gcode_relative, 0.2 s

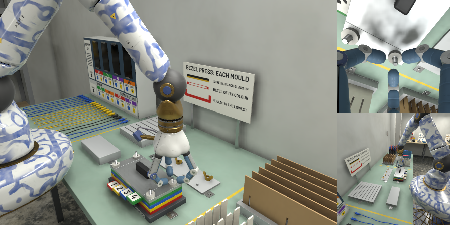R 403 -267 74, 0 1 -100, 100 9 1, 27, tips 0 -21 132, 19 10 133, -19 10 133. Base. Camera 96 -732 473, 51 78 -35, 83 -55 -2

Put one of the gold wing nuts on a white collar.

G91 G1 X0.2 Y0.0 Z25.2 A0.0 B0.0 C0.0 S27.2
